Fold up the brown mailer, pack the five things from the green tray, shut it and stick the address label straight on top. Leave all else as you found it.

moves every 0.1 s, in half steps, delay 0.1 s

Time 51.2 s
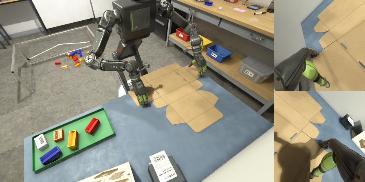C548 R500678400493599511551513415096t515488623i521606624m504603626r487607622l472604602e420637444 L603679463493599511449487585096t515512623i521394624m504394626r487393621l472395602e606638554

R497496502m500501500 L499494503
R499478498m500501500 L502478499m500501500
R515464506500492500500m500501500 L505460488498492505500
R553466537496468497500m500502500 L513456470489472517500m500499500
R584478570491444496500 L521460459482456529500
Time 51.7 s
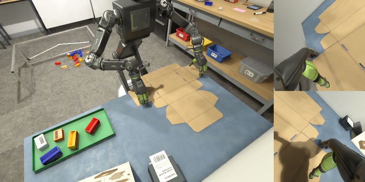C548 R501675401493599511553513416096t515488623i521606624m504604626r487607622l472604602e420636443 L603675462491599511448486584096t515512623i521394624m504395626r487393621l472395602e607637552

R596486586488434495500 L523464455477448533500
R592492591490434494500 L522464453477446533500
R583506596492438493500 L521466452478448535500
R578518599492440493500 L523468451479450537500
R572524602490440494500 L523470451482452542500
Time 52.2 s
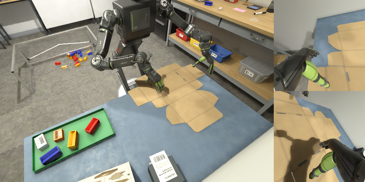C548 R524673422494600498590505457096t515488623i521606624m503606626r487607622l472604602e431639442 L609665448463591482420479556096t515512623i521394624m504394626r487393621l472395602e604639545

R559524591492448493500 L526472451484456545500
R533524555495470496500 L528476452485462552500
R507522521 L528480452487468555500
R494522506 L527484450488472557500
R493518504498500497500 L527486450489474559500
